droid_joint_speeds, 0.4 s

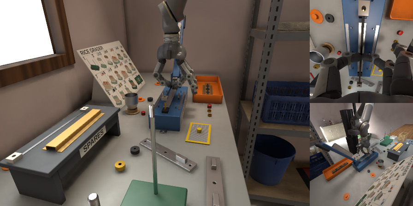R joints 1 51 -52 100 31 64 97, 502 -351 112, 0 0 -100, -99 13 0, 0, tips 0 -12 158, 30 95 176, 0 10 160, -30 95 177. Torso joints 786. Base. Camera 482 397 356, 11 -91 -39, -99 -11 -4

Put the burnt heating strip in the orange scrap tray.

[-0.02, -0.06, -0.04, 0.01, -0.07, 0.05, 0.00, 1.00, 0.000, 0.000, 0.000, 0.000, 0.000, 0.000, 0.000, 0.000, 0.000, 0.000, 0.000, 0.000, 0.000, 0.000, 0.000, 0.000]
